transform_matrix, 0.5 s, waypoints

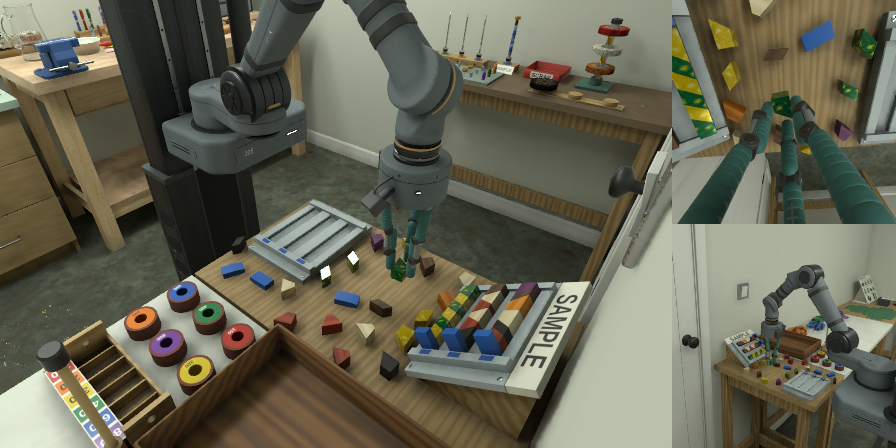R 573 -51 63, -1 0 -100, -79 -61 1, 26. Base. Camera 829 -522 531, -52 61 -59, 76 64 -1
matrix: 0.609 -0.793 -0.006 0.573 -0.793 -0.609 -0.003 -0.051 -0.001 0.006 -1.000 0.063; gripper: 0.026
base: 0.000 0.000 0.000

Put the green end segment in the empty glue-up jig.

matrix: -0.347 -0.938 -0.004 0.493 -0.938 0.347 0.009 -0.035 -0.007 0.007 -1.000 0.071; gripper: 0.023
